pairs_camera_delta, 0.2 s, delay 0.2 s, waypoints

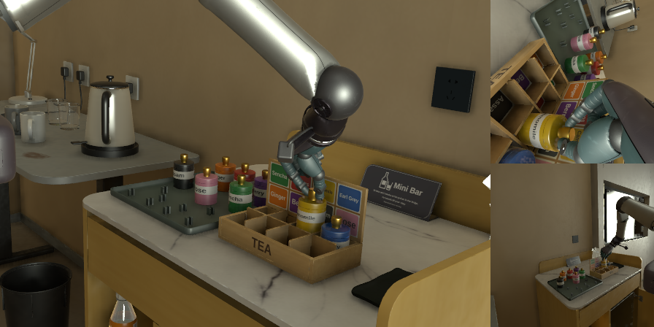R 115 47 1019, 34 78 53, -67 -20 72, 7, tips 16 30 125, 16 59 126, 7 44 67, -10 40 60, -20 38 54. Base. Camera 417, 5 -97 -25

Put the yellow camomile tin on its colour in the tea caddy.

position x=-1 y=+30 z=+8 rotation rx=+0.0 ry=+0.0 rz=+0.0 grip=-7 thumb thumb_x=+1 thumb_y=+7 thumb_z=-1 index index_x=+1 index_y=-6 index_z=-2 middle middle_x=+0 middle_y=+0 middle_z=+0 ring ring_x=+0 ring_y=+0 ring_z=+0 little little_x=+1 little_y=+1 little_z=+1 | base forward=+0 left=+0 turn_left=+0.0
